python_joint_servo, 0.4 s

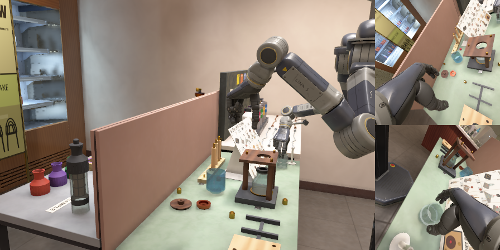R joints 97 45 -97 73 86 -79 -104, 328 -363 80, 0 0 -100, 17 99 0, 71, tips 15 4 125, 23 90 126, 6 89 125, -10 40 66, -22 39 59. L joints 77 55 -47 100 78 -101 -34, 419 368 382, 0 0 -100, -77 64 0, 74, tips 15 -2 124, 23 -91 125, 6 -91 125, -10 -41 66, -21 -39 59. Torso joints 669. Base. Camera 263 1254 559, 35 -91 -21, -93 -36 1
right.servo_j([1.685, 0.792, -1.694, 1.273, 1.492, -1.381, -1.815])
right.gripper.move(0.071)
right.move_thumb(0.015, 0.004, 0.125)
right.move_index(0.023, 0.090, 0.126)
right.move_middle(0.006, 0.089, 0.125)
right.move_ring(-0.010, 0.040, 0.066)
right.move_little(-0.022, 0.039, 0.059)
left.servo_j([1.351, 0.959, -0.823, 1.741, 1.366, -1.766, -0.592])
left.gripper.move(0.074)
left.move_thumb(0.015, -0.002, 0.124)
left.move_index(0.023, -0.091, 0.125)
left.move_middle(0.006, -0.091, 0.125)
left.move_ring(-0.010, -0.041, 0.066)
left.move_little(-0.021, -0.039, 0.059)
torso.move(0.669)
base.move(0.000, 0.000, 0.000)

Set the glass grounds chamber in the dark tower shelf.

right.servo_j([1.673, 0.771, -1.695, 1.228, 1.482, -1.362, -1.849])
right.gripper.move(0.058)
right.move_thumb(0.015, 0.014, 0.125)
right.move_index(0.023, 0.083, 0.126)
right.move_middle(0.006, 0.081, 0.125)
left.gripper.move(0.073)
left.move_thumb(0.015, -0.003, 0.124)
left.move_ring(-0.010, -0.041, 0.065)
